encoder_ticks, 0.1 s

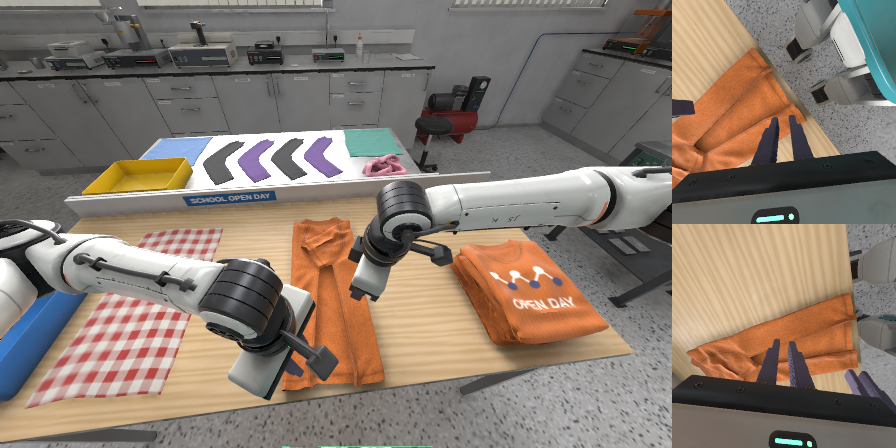R joints 90 30 -100 117 -100 73 21, 389 -50 103, 11 14 -98, -92 38 -5, 16. L joints 72 31 -90 137 71 -90 -8, 257 65 83, 1 -10 -100, -92 39 -5, 19. Torso joints 380. Base. Head 0 46. Camera 151 0 551, 70 0 -72, 0 -100 0
3077,2393,915,3385,909,2883,2288,16,2871,2404,1027,3607,2854,1028,1951,19,380,0,0,2048,2047,2568

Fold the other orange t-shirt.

3074,2424,889,3467,890,2877,2256,16,2853,2397,1017,3616,2826,1009,2057,19,381,0,0,2048,2047,2568
